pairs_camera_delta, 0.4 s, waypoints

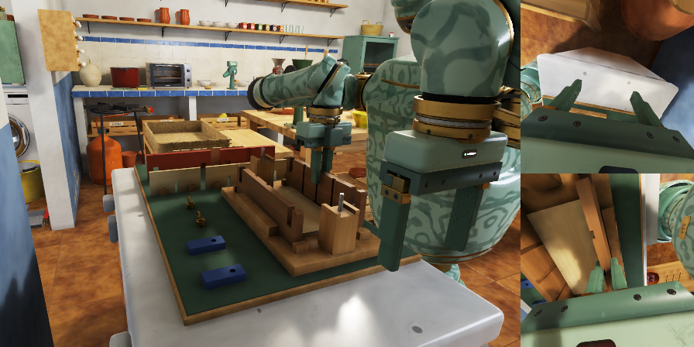R 131 8 748, -2 96 29, 91 -10 40, 13. L 172 76 358, -3 95 32, -91 11 -40, 88. Base. Camera 347, 4 -95 -32

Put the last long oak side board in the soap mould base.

R: position x=+0 y=+11 z=+3 rotation rx=+1.4 ry=+0.0 rz=+0.4 grip=-13 | L: position x=+0 y=+0 z=+1 | base forward=+0 left=+0 turn_left=+0.0
